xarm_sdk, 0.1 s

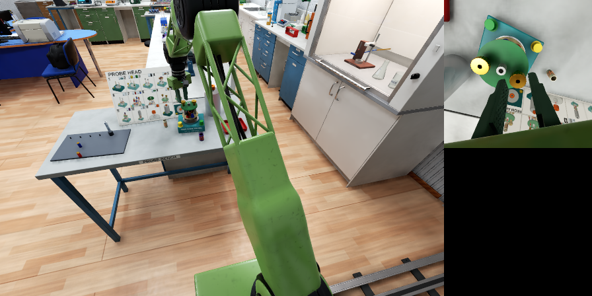R 947 178 168, 0 0 -100, -55 83 0, 32. Base. Camera 21 176 679, 71 -16 -69, -22 -97 0
arm.set_servo_cartesian([946.9, 177.9, 168.3, 179.9, 0.0, -146.5])
arm.set_gripper_position(265)
base.move(0.0, 0.0, 0.0)

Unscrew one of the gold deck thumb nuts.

arm.set_servo_cartesian([946.8, 177.9, 160.0, 179.9, 0.0, -146.5])
base.move(0.0, 0.1, 0.0)
